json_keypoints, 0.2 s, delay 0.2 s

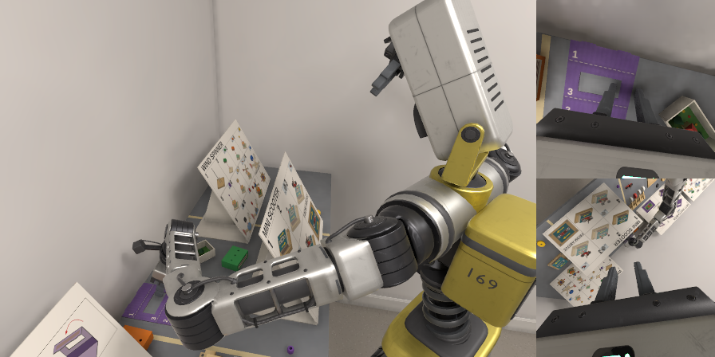R 310 -99 518, 15 71 -69, -46 67 59, 30. L 509 428 15, 26 22 -94, 65 -76 0, 32. Base. Camera -128 605 710, 66 -56 -50, -63 -77 3
{"right": {"points": [291.7, -184.3, 600.0, 321.2, -115.5, 502.9, 298.5, -82.2, 532.5]}, "left": {"points": [478.3, 401.7, 127.5, 526.4, 408.4, 14.7, 492.2, 448.2, 14.7]}, "base": [0.0, 0.0, 0.000]}

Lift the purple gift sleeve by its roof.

{"right": {"points": [291.9, -184.3, 599.9, 321.4, -115.5, 502.9, 298.6, -82.2, 532.4]}, "left": {"points": [478.1, 401.4, 124.4, 524.8, 410.2, 11.7, 493.9, 446.2, 11.7]}, "base": [-0.2, -0.1, 0.000]}
